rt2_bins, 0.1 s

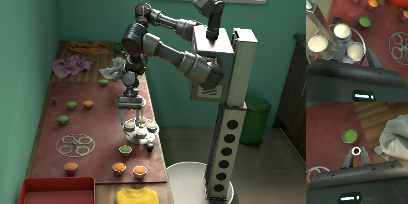R 550 -202 61, 71 2 -71, 3 -100 0, 22. L 419 307 87, -8 70 -71, 99 11 0, 59. Base. Camera 321 1813 1083, 0 -87 -50, -100 -4 8

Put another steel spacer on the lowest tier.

0 123 145 136 128 128 142 225 131 129 136 128 128 121 117 128 128 128
